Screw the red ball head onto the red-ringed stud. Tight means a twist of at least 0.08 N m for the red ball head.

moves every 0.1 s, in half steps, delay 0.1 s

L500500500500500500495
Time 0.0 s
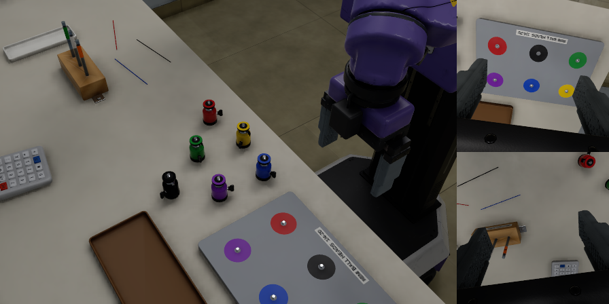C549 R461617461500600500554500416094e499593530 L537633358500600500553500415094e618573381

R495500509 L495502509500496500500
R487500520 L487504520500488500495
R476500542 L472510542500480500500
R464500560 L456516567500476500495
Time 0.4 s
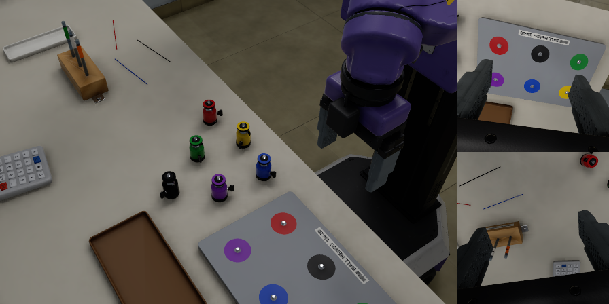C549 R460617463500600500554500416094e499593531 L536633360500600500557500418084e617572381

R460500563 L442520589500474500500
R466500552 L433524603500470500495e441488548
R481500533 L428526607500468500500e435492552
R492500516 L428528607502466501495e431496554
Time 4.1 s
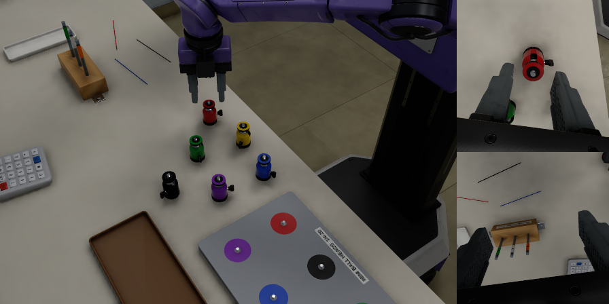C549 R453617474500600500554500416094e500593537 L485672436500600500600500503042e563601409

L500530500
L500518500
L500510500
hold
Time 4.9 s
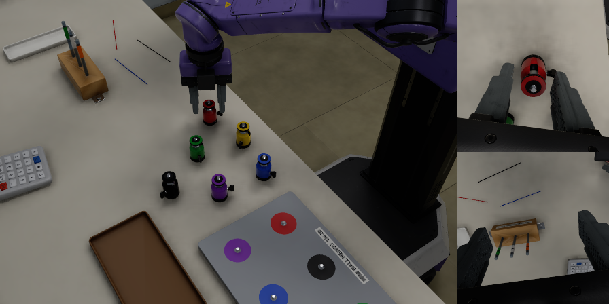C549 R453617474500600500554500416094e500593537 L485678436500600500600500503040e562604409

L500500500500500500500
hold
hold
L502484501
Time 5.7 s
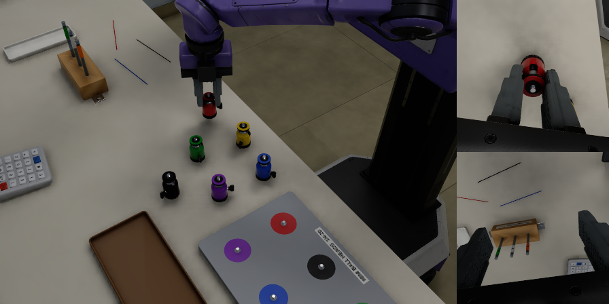C549 R453617474500600500554500416094e500593537 L485671435500600500600500506024e563601408

L538428423500472500500e547444448
L550458395500468500500e558450429
L558480381501466498500e563458422
L561494374501464498500e565466423
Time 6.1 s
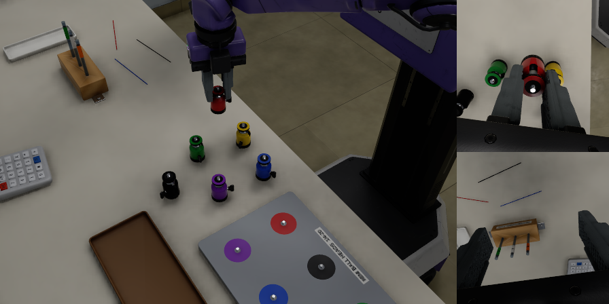C549 R453617474500600500554500416094e500593537 L491659422499600500597501522024e570592401

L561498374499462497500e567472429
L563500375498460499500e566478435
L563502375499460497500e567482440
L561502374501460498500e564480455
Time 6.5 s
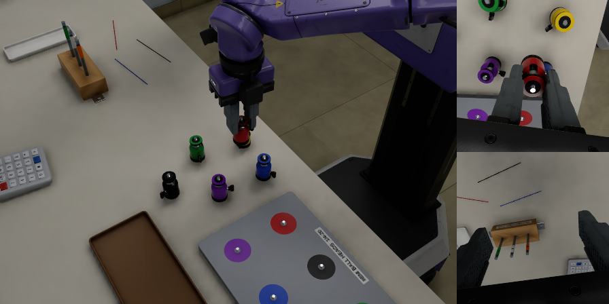C549 R453617474500600500554500416094e500593537 L502659401499600500590501544024e582587388

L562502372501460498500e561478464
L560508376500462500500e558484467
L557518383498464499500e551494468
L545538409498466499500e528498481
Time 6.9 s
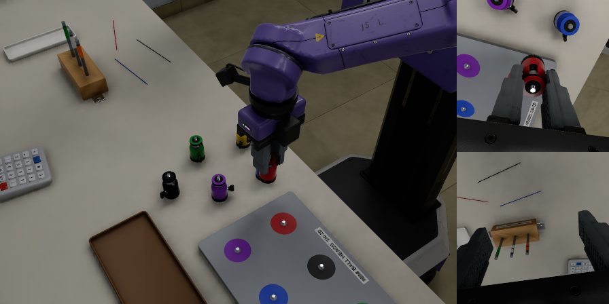C549 R453617474500600500554500416094e500593537 L512660379499600501577500563024e593583381

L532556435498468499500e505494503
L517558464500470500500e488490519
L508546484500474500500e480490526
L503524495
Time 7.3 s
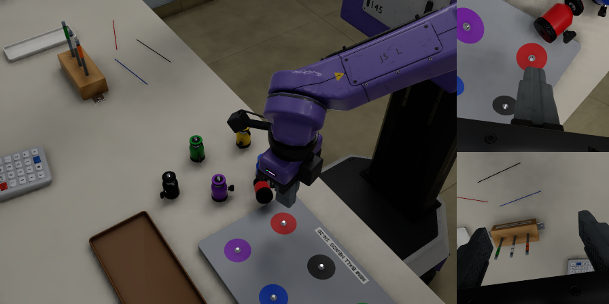C549 R453617474500600500554500416094e500593537 L517669369500600500564500577000e595583379

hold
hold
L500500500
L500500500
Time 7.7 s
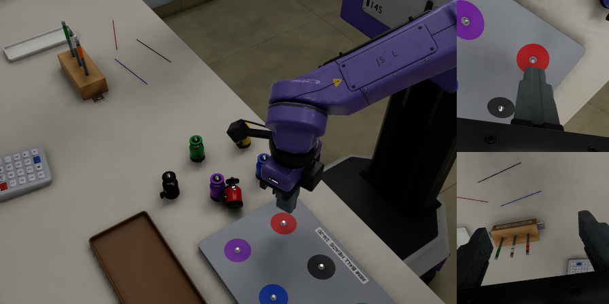C549 R453617474500600500554500416094e500593537 L518671368500600500560500580000e594582382

L495500502500508500540
L482500509500526500540
L461498518500548500539
L433498533500566500500
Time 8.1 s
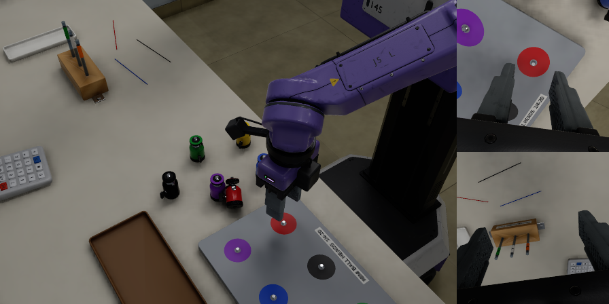C549 R453617474500600500554500416094e500593537 L516671369500600500567500575049e593582381

L412498542500576500500
L408498547500580500500e432558514
L418500541500578500500e438556515
L440500529499572502500e454546510
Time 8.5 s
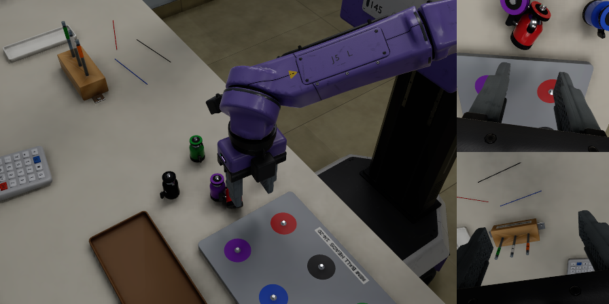C549 R453617474500600500554500416094e500593537 L502670376500600500592499538049e583590383

L461500518499558502500e471532508
L482500509499536502500
hold
L497498501
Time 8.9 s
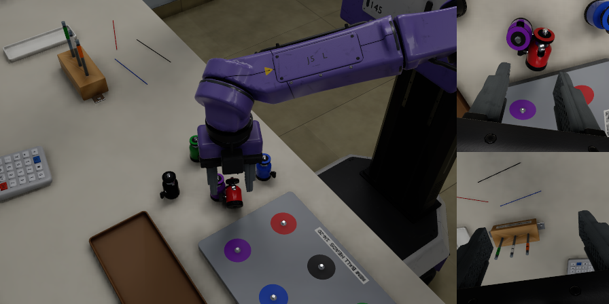C549 R453617474500600500554500416094e500593537 L495670379500600500600500508049e577596385

hold
hold
L501512503
L501524503500498500500
L501542503
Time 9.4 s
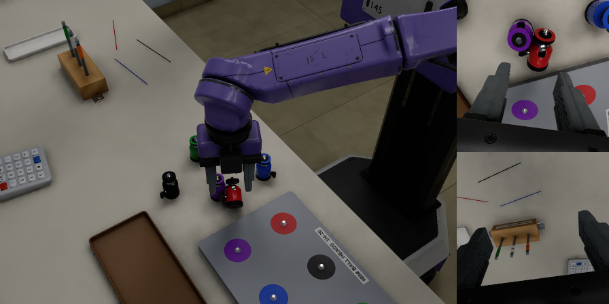C549 R453617474500600500554500416094e500593537 L495670379500600500600500507049e577597385

L500550500
L502552501
L500544500
L500530500
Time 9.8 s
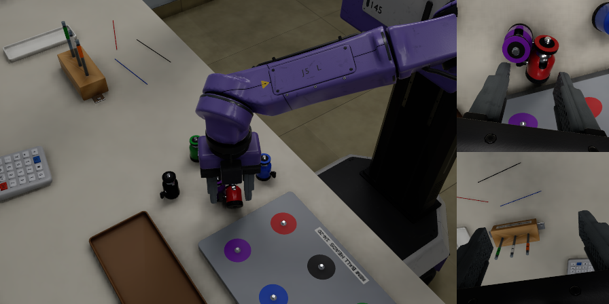C549 R453617474500600500554500416094e500593537 L495678379500600500600500507049e575599384

L500520500
hold
hold
hold
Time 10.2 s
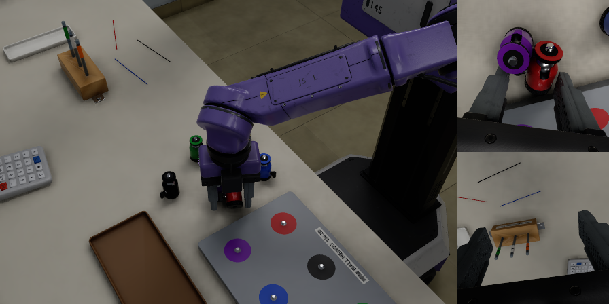C549 R453617474500600500554500416094e500593537 L495683379500600500600500507049e574601384

L500500500500498500486
hold
hold
hold
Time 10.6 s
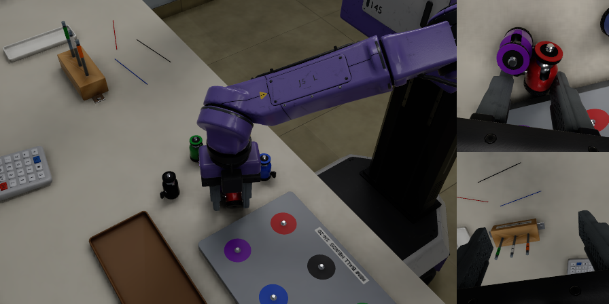C549 R453617474500600500554500416094e500593537 L495683379500600500600500508041e574601384

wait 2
L503490495493500501500
L504476488487500500500e506482505
L511456474480498499500
L520446461481496497500
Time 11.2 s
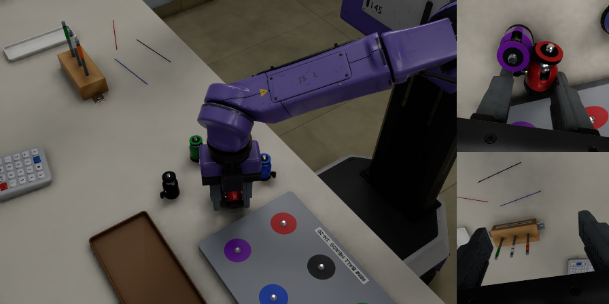C549 R453617474500600500554500416094e500593537 L495681378500600497600500508041e575599385

L538450441479486496500
L553466424481476497500
L560484419479468496500e532470490
L560496421480462494500e523480491
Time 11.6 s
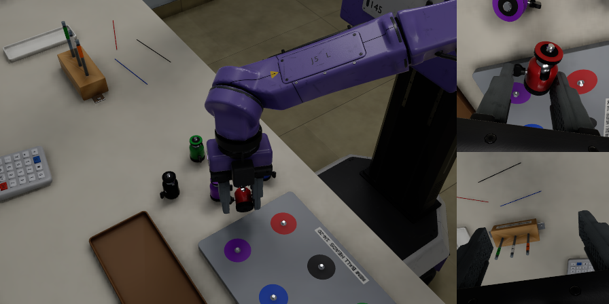C549 R453617474500600500554500416094e500593537 L500673370502599485599500515041e579593385

L550508434481460493500
L541518447481460493500
L529530466481462493500
L520532479481466493500
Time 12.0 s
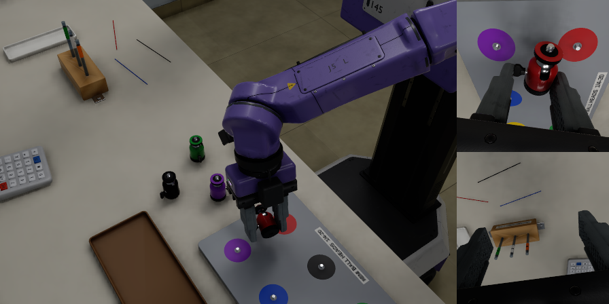C549 R453617474500600500554500416094e500593537 L510674357510596476593500537041e581590385

L511526488482474491500
L506518492482484491515
hold
hold
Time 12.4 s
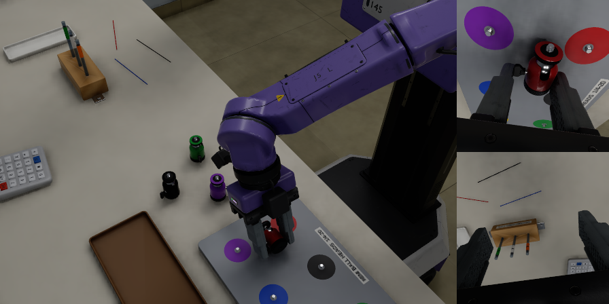C549 R453617474500600500554500416094e500593537 L512679354520593468585500553046e576593389

hold
L499500502502500501500
L495492509512500506500
L488480519526500516500
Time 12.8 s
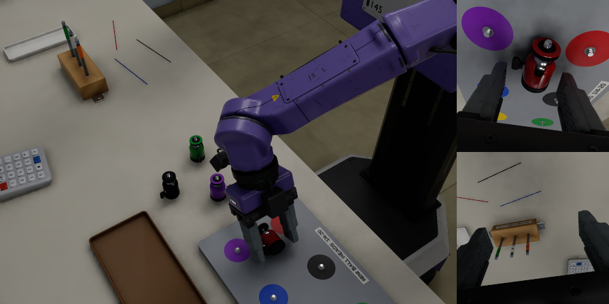C549 R453617474500600500554500416094e500593537 L513679354521592466585500553056e575593390

L479466532534500522500e538488461
L472460544539500525486
L472466544539500525500
L474476536537500524500
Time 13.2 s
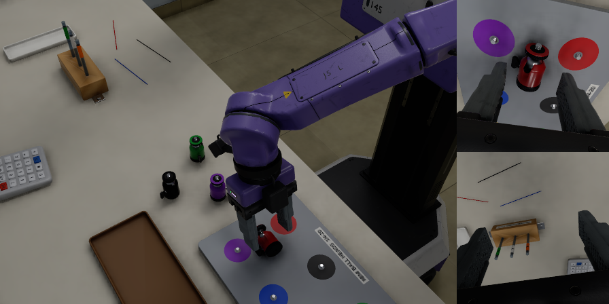C549 R453617474500600500554500416094e500593537 L510675359511598482584500553051e580591385

L483488523527500517500
L493494510
hold
hold
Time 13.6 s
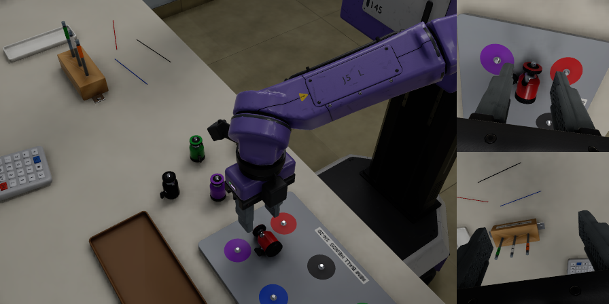C549 R453617474500600500554500416094e500593537 L506672364500600499584500554042e585592380

hold
hold
hold
L500510500500502500497
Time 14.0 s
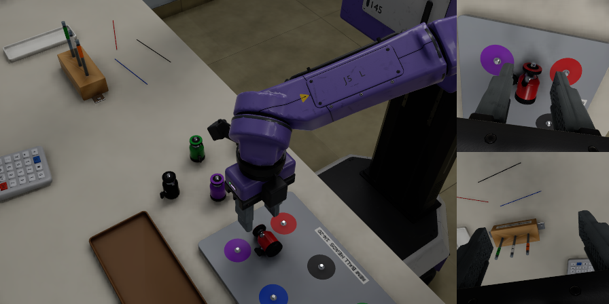C549 R453617474500600500554500416094e500593537 L506672364500600500584500554042e585592380

L499522502500504500500
L499536502500506500497
L499542502
L500542500500502500497
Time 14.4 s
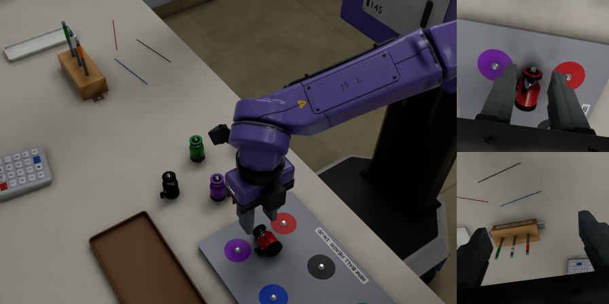C549 R453617474500600500554500416094e500593537 L506676364500600500586500552036e584593380

L500536500
L500526500
L500518500
hold
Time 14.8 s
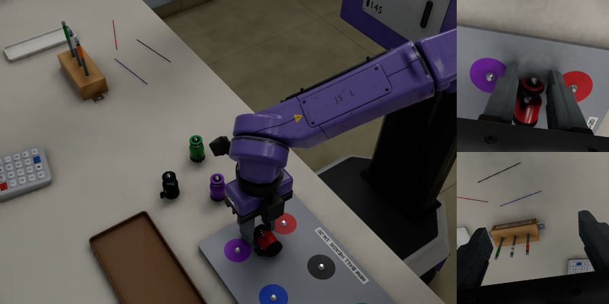C549 R453617474500600500554500416094e500593537 L506682364500600500586500551033e582595379

hold
hold
L502500501500500500497
L502500501500500500496
hold
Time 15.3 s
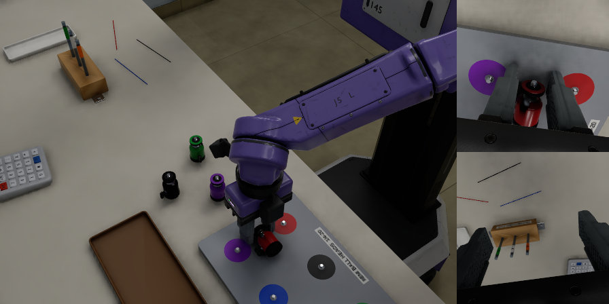C549 R453617474500600500554500416094e500593537 L506683364500600500586500551030e582596379

L500500500500500500497
hold
L500500500500500500497
hold
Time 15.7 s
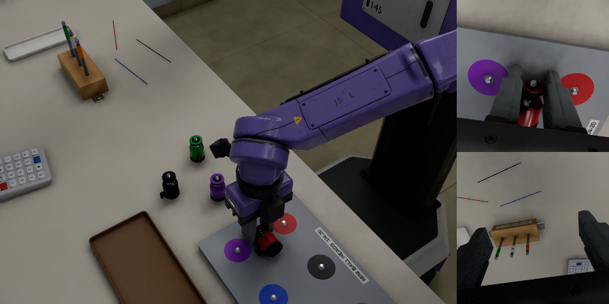C549 R453617474500600500554500416094e500593537 L506683364500600500586500551026e582596379

hold
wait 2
L500486500500500500496e510498494
L501472498498502499509
L504456493488500494500
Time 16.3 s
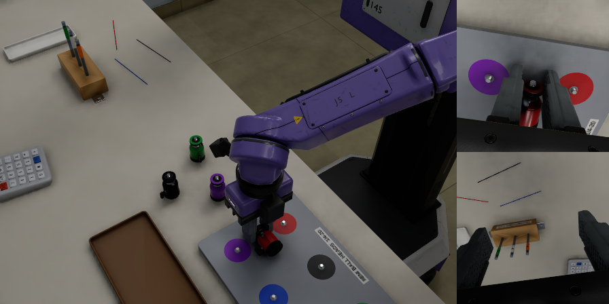C549 R453617474500600500554500416094e500593537 L506682364500600500586500551024e582596379

L509448487476500485500
L511444483465500480500
L514442478462500478500
L515450476460500477500
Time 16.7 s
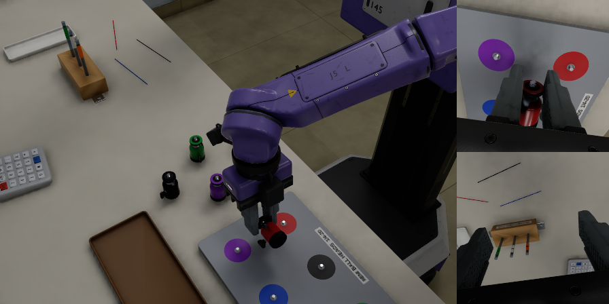C549 R453617474500600500554500416094e500593537 L507673362508599486586500551025e581592383

L514460478460500477500
L512474481460500477500
L507482486460500477500e464510547
L505492491462500478500
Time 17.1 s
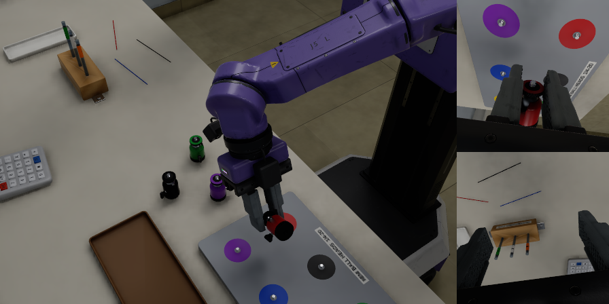C549 R453617474500600500554500416094e500593537 L510666358521591464586500551025e577589393

L503496495464500479500
L501498498474500484500
L501500498488500494500
L500500500509500505500
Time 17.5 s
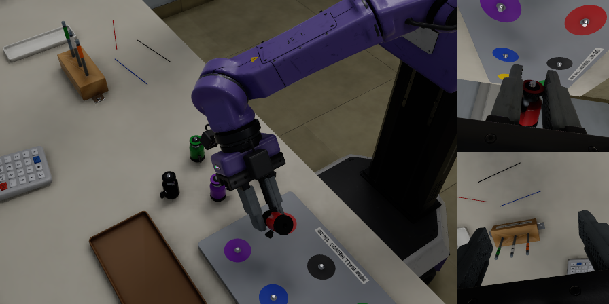C549 R453617474500600500554500416094e500593537 L510666357531579448586500551025e571592400

L502500501524500515500
L499498502535500520500
L498498504538500522500
L497498505538500522500
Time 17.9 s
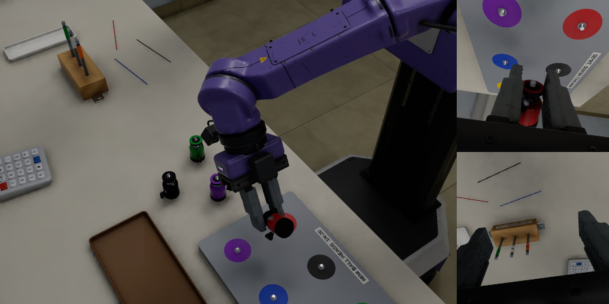C549 R453617474500600500554500416094e500593537 L510666357524588459586500551025e573590397

L497498505538500522500e544492442
L497498505540500523500
L498498504540500523500
L499498502540500523500
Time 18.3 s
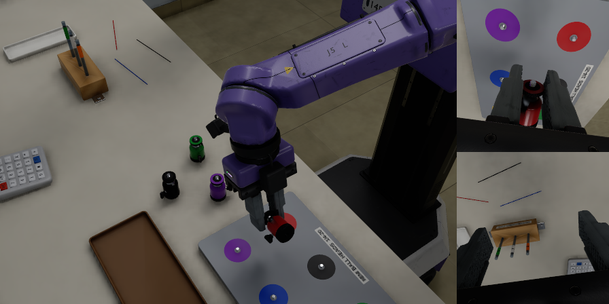C549 R453617474500600500554500416094e500593537 L509666358512597480586500551025e581588387

L498498504536500521500
L499498502526500516500
hold
hold
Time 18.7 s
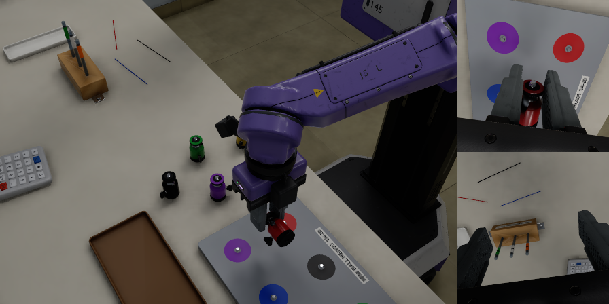C549 R453617474500600500554500416094e500593537 L509665358500600499586500551025e588590379

hold
L500502504511500506500
L498504508525500513500
L496506512538500522500
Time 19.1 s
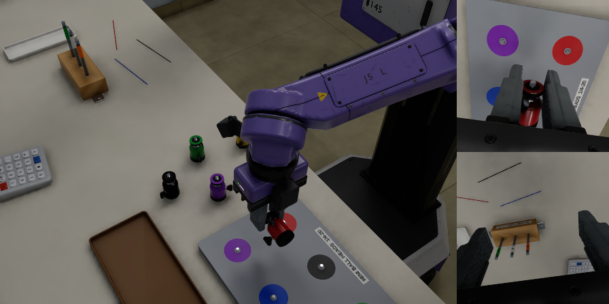C549 R453617474500600500554500416094e500593537 L509666359498600503586500551025e589590378

L496506512549500528500e548542439
L497506514555500533500e553554433
L496506516560500536500e555566434
L495506518564500538500
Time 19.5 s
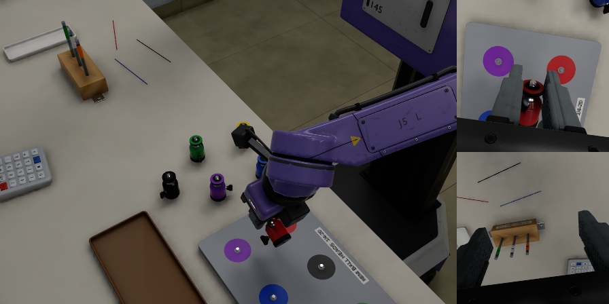C549 R453617474500600500554500416094e500593537 L508667361482593531586500551025e596596369

L493506517567500540500
L495506513567498540500
L495506513566498539500
L498504512563500535500
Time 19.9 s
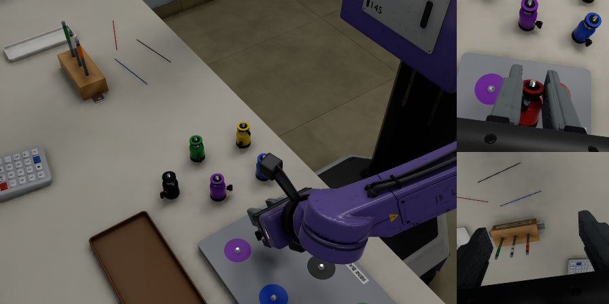C549 R453617474500600500554500416094e500593537 L507668364463568563586500551025e603609359

L498504512558500532500
L497504510550500529500
L498504508541500526500
L500502504527500517500
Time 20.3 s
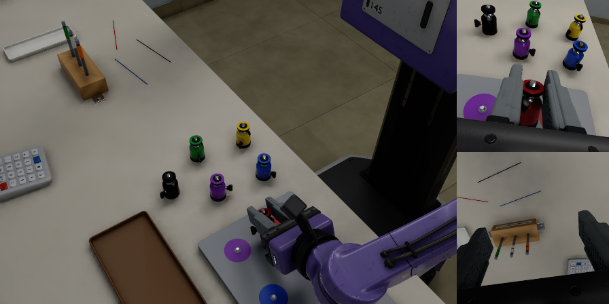C549 R453617474500600500554500416094e500593537 L507669366453536581586499551025e605622356

hold
hold
hold
hold
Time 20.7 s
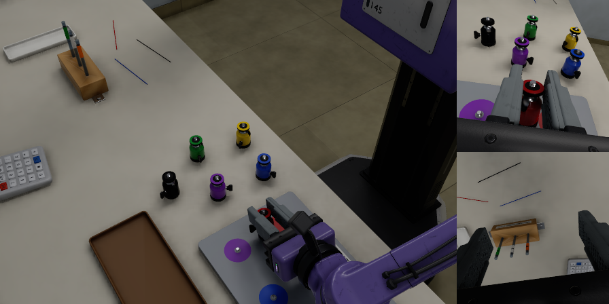C549 R453617474500600500554500416094e500593537 L507669367451526583586500551025e605627355

L500506500500498500500
L500510500
L503512495493498496500
L506508492482500491500
L507506490470500484500
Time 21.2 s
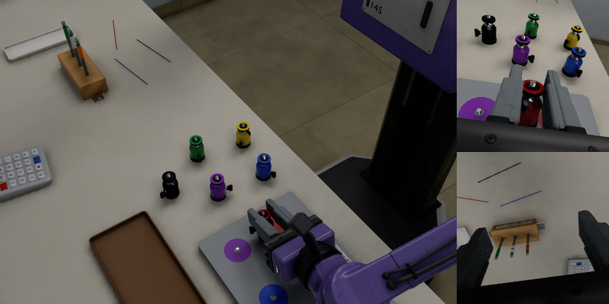C549 R453617474500600500554500416094e500593537 L507671367451527583586500551025e605628355

L507508490464500479509
L507510490460500477500e504452505
L505510491458500476500e498450508
L504508493457500475500e496448512
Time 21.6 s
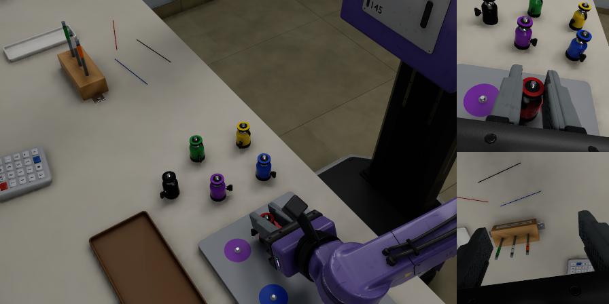C549 R454617474500600500554500416094e500593537 L508672365455547575586500551025e606620356

L502506496457500475500
L501506498457500475500
L501506498459500474500
L502506496459500474500
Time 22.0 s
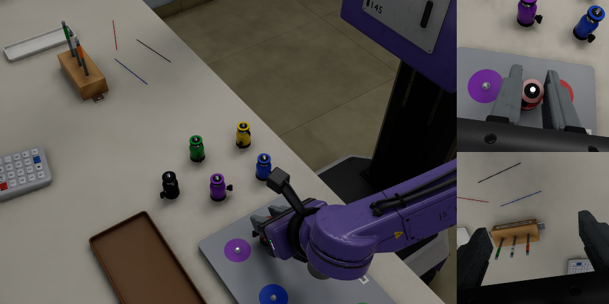C549 R454617474500600500554500416094e500593537 L508673364464571560586501551025e605611358

L502506496458500476500
L502504496457500475500
L503504495458500476500
L503504495458500476500
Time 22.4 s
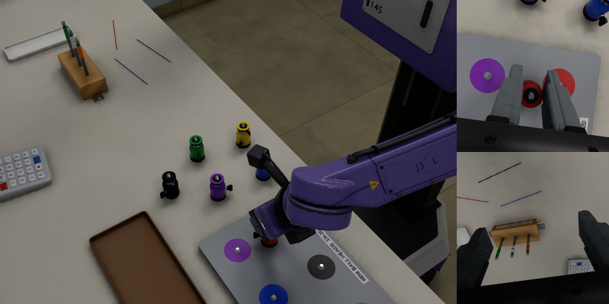C549 R453617474500600500554500416094e500593537 L509674364476588540586500551025e600602364

L502504496458500476500
L502504496457500475500e456466549
L502502496458500476500
L502502496465500480500
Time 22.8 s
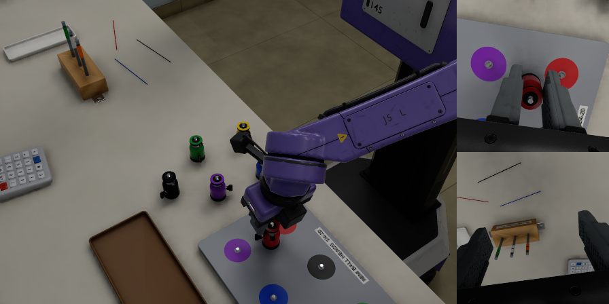C549 R453617474500600500554500416094e500593537 L509674363489598517586500551025e593594372

L502500496476500485500
L501500498486500493500
hold
hold
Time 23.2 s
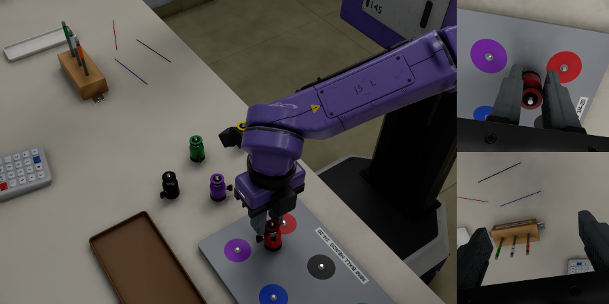C549 R453617474500600500554500416094e500593537 L509675362499600501586500551025e587591378

hold
L502500496
L505500491501500498511
hold
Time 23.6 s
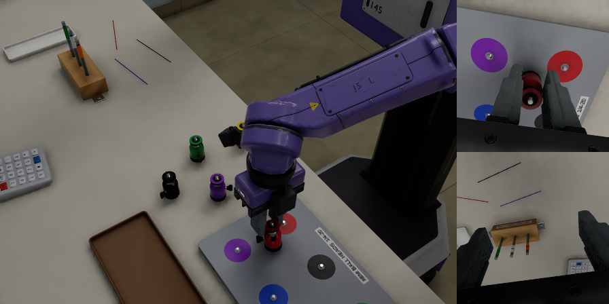C549 R453617474500600500554500416094e500593537 L510675362500600500586501551027e587591378

hold
hold
L504500497
L509500487
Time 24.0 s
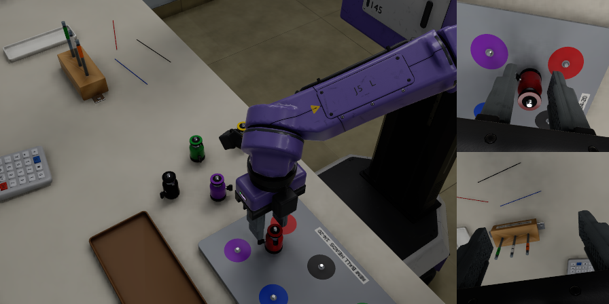C549 R453617474500600500554500416094e500593537 L510675361500600500586500551036e587591378

L516498474
L515498476
hold
hold
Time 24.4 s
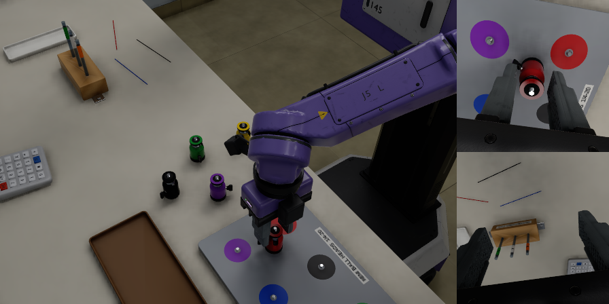C549 R453617474500600500554500416094e500593537 L512675358500600500586500551036e589591377

L500500500
hold
hold
L500500500500500500464
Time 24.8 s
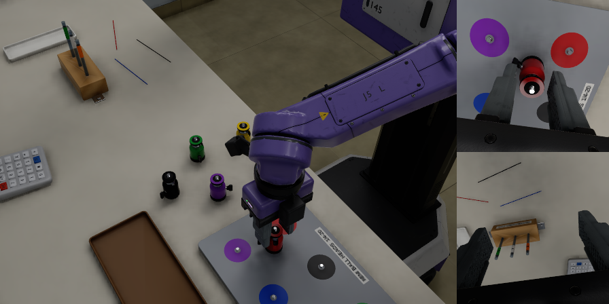C549 R453617474500600500554500416094e500593537 L512675358500600500586500551036e589591377

hold
hold
hold
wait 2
L503488506500484500500
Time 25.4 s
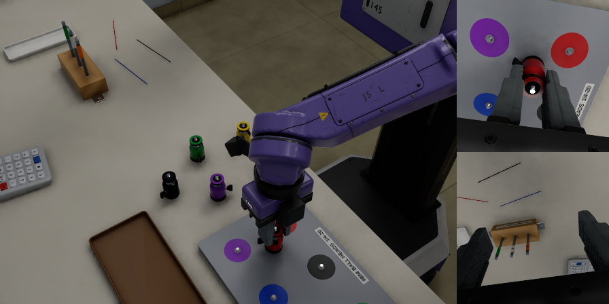C549 R453617474500600500554500416094e500593537 L512675358500600500586500551024e589591377

L510478516500468500500
L519474537500444500500e517458523
L528480555500428500500e518448534
L528488555500422500500e507442556
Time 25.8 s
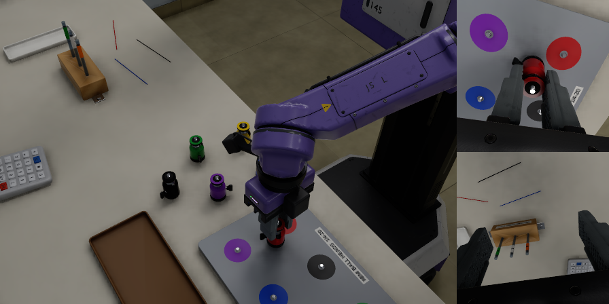C549 R453617474500600500554500416094e500593537 L513672360500600500577500564024e590588379

L522496541500428500500e492448572
L511498522500450500500e488466557
Le492484532
hold
